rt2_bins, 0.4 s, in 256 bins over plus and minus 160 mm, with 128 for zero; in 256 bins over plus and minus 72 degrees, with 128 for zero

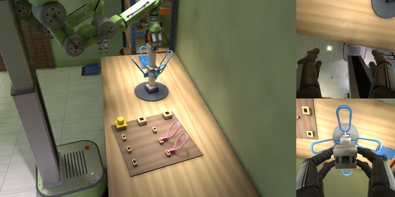R 595 -56 1119, 0 0 -100, -12 99 0, 47, tips 19 -32 146, 18 31 146, -18 32 146, -18 -32 146. L 341 188 1045, 0 0 -100, 0 -100 0, 126, tips 18 74 147, 18 -74 147, -18 -74 147, -18 74 147. Base. Camera 102 -1337 1737, 28 76 -59, 94 -33 1

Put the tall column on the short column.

0 128 128 122 128 128 128 190 128 128 128 128 128 128 128 128 128 128 128 128 128 128 128 128 128 128 0 128 128 128 128 128 128 128 128 128 128 128 128 128 128 128
